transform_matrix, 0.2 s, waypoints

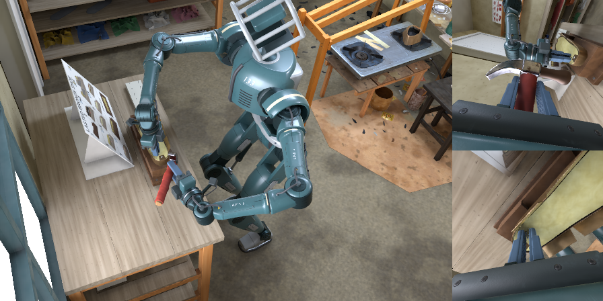R 478 39 104, -11 6 -99, -56 -83 1, 7. L 483 243 251, 17 -99 -1, 0 1 -100, 30. Base. Camera 763 1140 1476, -30 -57 -77, -91 40 7
right matrix: 0.818 -0.564 -0.112 0.478 -0.561 -0.826 0.062 0.039 -0.127 0.012 -0.992 0.104; gripper: 0.007
left matrix: -0.986 -0.003 0.166 0.483 -0.166 0.009 -0.986 0.243 0.001 -1.000 -0.009 0.251; gripper: 0.030
base: 0.000 0.000 0.000

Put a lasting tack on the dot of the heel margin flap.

right matrix: 0.819 -0.564 -0.107 0.477 -0.560 -0.826 0.070 0.040 -0.128 0.002 -0.992 0.103
left matrix: -0.986 -0.003 0.166 0.483 -0.166 0.006 -0.986 0.244 0.002 -1.000 -0.006 0.252; gripper: 0.000
